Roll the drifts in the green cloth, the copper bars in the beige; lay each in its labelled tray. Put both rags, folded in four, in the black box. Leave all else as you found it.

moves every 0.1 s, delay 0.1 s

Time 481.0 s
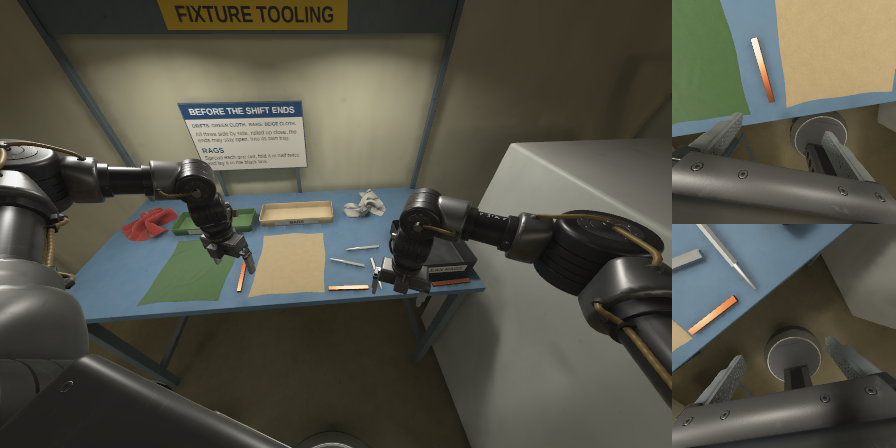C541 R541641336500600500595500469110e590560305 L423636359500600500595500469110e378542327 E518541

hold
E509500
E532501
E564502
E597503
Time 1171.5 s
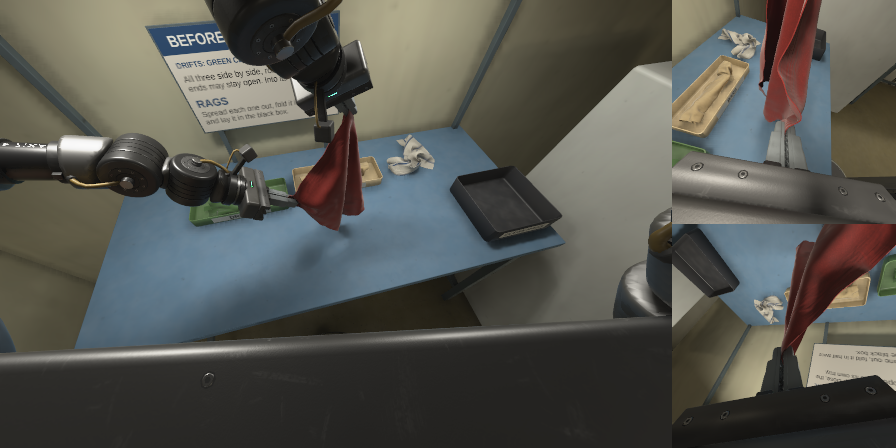C557 R508562357535577553408540503002e533479299 L474607337574563524531500405002e367539302 E497557

R509506496494516506500e501502504 L493491495497502508500
R509507496494516506500e505505508 L493491494497501508500
R508507496493516506500 L493490495498501508500
R508507496493516506500 L493490495498502508500
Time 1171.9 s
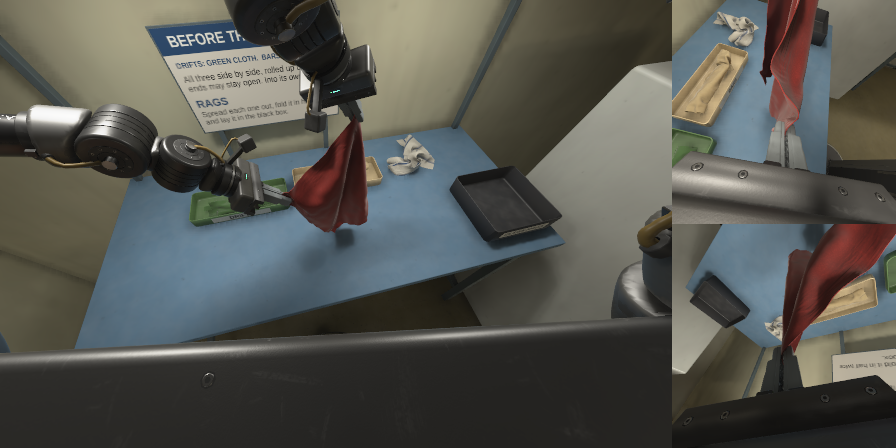C557 R511565355538585537408532522002e534481302 L471603335566572520530499404002e369530302 E497557

R508508496494516506500e506504507 L493490495497502508500
R508507496494516506500e505501504 L493491495497502508500
R508506495494516506500e507503506 L493490495497502507500
R508506495494516506500 L493490494497501507500
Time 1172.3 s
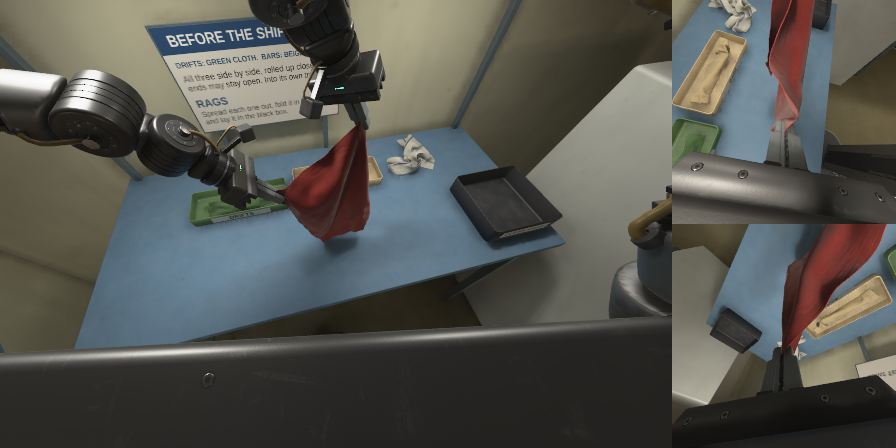C557 R514568353537591519413527540002e537483305 L467599333558580515527499404002e372521302 E497557

R507507496493515506500 L493490495497501508500
R507507496494515506500 L493491496497502508500
R509509494495517507500 L496491496496502508500
R509510492496517507500e524503511 L498491495495502507500
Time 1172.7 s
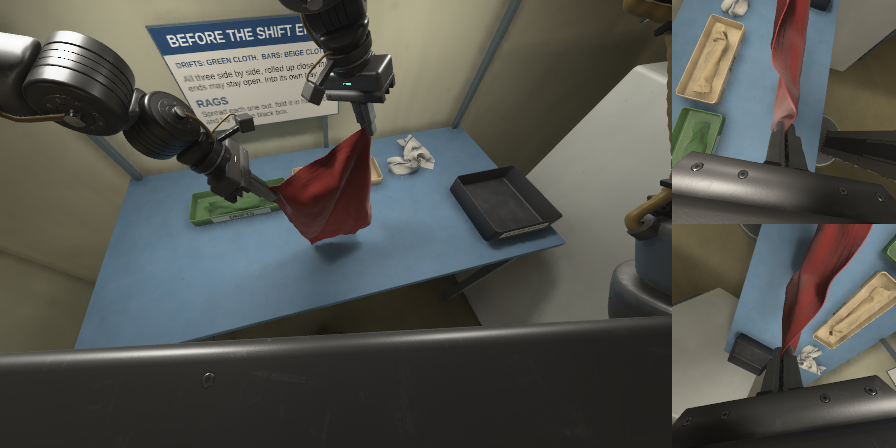C557 R518571351531595503422524558002e544486311 L464594331549587510525497403002e376513302 E497557

R509510492496517507500e523501507 L500492495494502507500
R510510491496517507500e527503508 L500492495494502506500
R509510491496517507500 L499492496494501506500
R509510492496517507500 L499492496494501507500
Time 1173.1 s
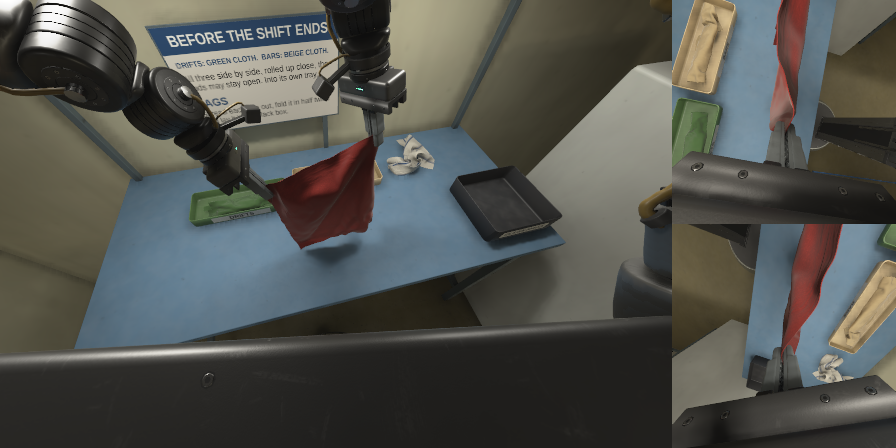C557 R521575348520597491436520574002e555487315 L464591329541591502523491403002e381507303 E497557

R509510492496518507500 L499492496494502507500
R509510492496518507500 L500491496494502507500
R509510492496517507500 L499492496494502507500
R508510492496517507500 L499492495494502507500
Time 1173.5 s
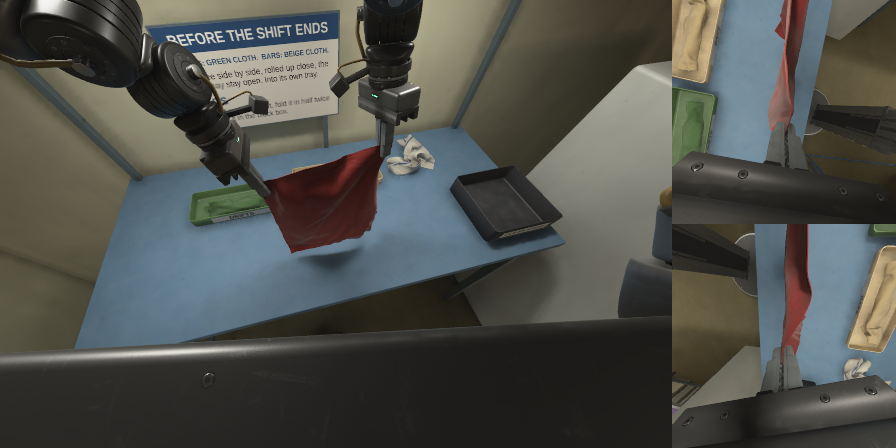C557 R525579344507598481456520588002e571493319 L463587327531595493522485404002e388501304 E497557

R508509492497517507500 L499491495494502506500
R507508493497516507500 L499492496494501506500
R505505496498510504500 L500495497
hold
